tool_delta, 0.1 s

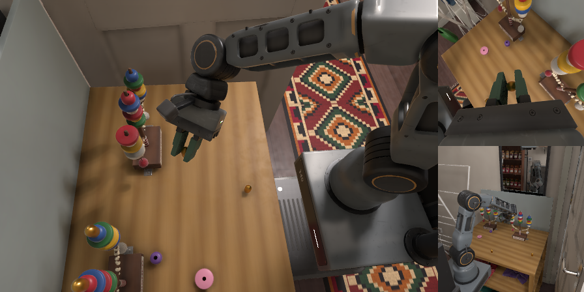R -40 495 230, -31 71 -63, -90 0 44, 17. Base. Camera 716, 5 90 44, 100 -6 0

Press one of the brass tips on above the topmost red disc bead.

R511530485487500513483
